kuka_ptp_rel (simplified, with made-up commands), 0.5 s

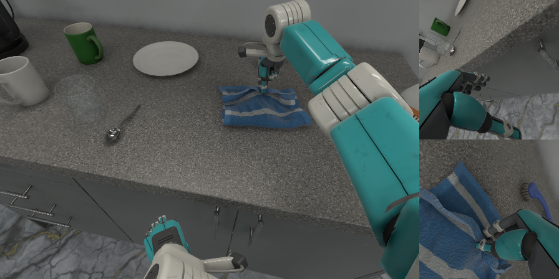R joints 73 39 -41 44 47 -85 21, 439 -319 964, -31 16 -94, 83 -43 -35, 0, tips 8 25 83, 12 36 83, 1 34 83, -7 28 37, -14 28 34. L joints 12 4 -66 134 -28 -115 51, 207 -25 916, 0 0 -100, -100 0 0, 63, tips 10 8 81, 14 -69 82, 3 -70 83, -8 -70 80, -19 -69 68. Torso joints 399. Camera 105 -34 1285, 58 -26 -77, -41 -91 0

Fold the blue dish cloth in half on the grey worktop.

R: PTP_REL {A1 -3.72, A2 0.41, A3 -0.13, A4 1.37, A5 -6.69, A6 17.61, A7 3.37}
R: GRIP(0.0)
